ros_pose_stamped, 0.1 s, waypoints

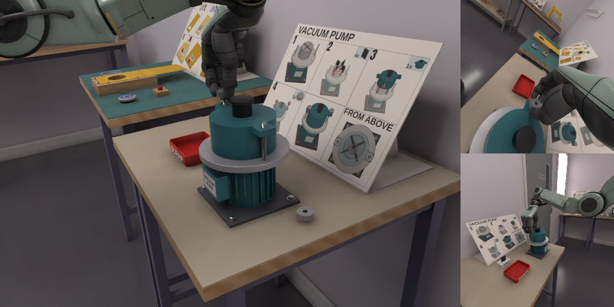R 673 -79 203, 0 0 -100, 13 99 0, 20, tips 19 36 148, 31 75 150, 8 76 150, -13 52 67. Base. Camera 344 -696 405, 43 79 -44, 86 -50 -6
pose: {position: {x: 0.6732, y: -0.0785, z: 0.2034}, orientation: {x: -0.065, y: -0.998, z: 0.000, w: 0.002}}
gripper: {position: 0.0205}
thumb: {thumb_x: 0.0194, thumb_y: 0.0357, thumb_z: 0.1483}
index: {index_x: 0.0310, index_y: 0.0750, index_z: 0.1497}
middle: {middle_x: 0.0079, middle_y: 0.0755, middle_z: 0.1499}
ring: {ring_x: -0.0134, ring_y: 0.0515, ring_z: 0.0674}
base: {forward: 0.0000, left: 0.0000, turn_left: 0.000}

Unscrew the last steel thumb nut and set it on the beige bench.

pose: {position: {x: 0.6718, y: -0.0785, z: 0.2072}, orientation: {x: -0.078, y: -0.997, z: 0.000, w: 0.002}}
gripper: {position: 0.0064}
thumb: {thumb_x: 0.0214, thumb_y: 0.0557, thumb_z: 0.1423}
index: {index_x: 0.0295, index_y: 0.0661, index_z: 0.1468}
middle: {middle_x: 0.0076, middle_y: 0.0661, middle_z: 0.1464}
ring: {ring_x: -0.0133, ring_y: 0.0516, ring_z: 0.0674}
base: {forward: -0.0002, left: 0.0000, turn_left: 0.000}
